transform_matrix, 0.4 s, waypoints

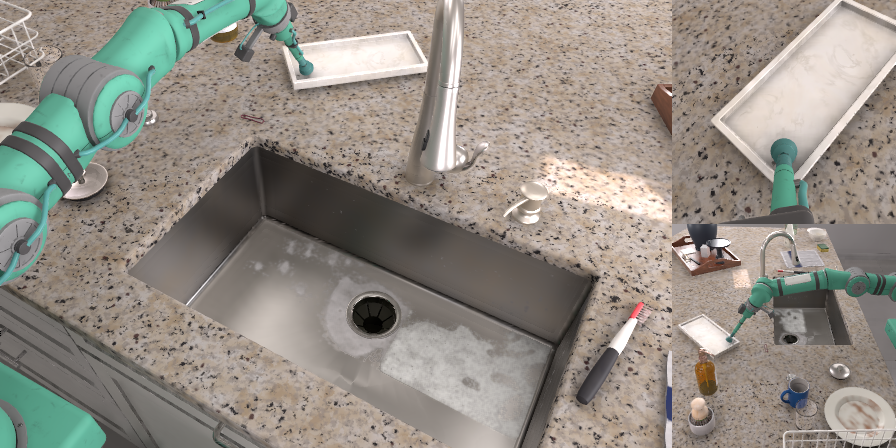R 994 26 278, 53 1 -85, 0 -100 -2, 40. Camera 59 -529 1019, 58 30 -76, 46 -89 0
matrix: 0.846 0.000 0.533 0.994 -0.008 -1.000 0.013 0.026 0.533 -0.015 -0.846 0.278; gripper: 0.040

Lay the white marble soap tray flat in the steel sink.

matrix: 0.844 0.006 0.536 0.974 -0.001 -1.000 0.012 0.023 0.536 -0.011 -0.844 0.267
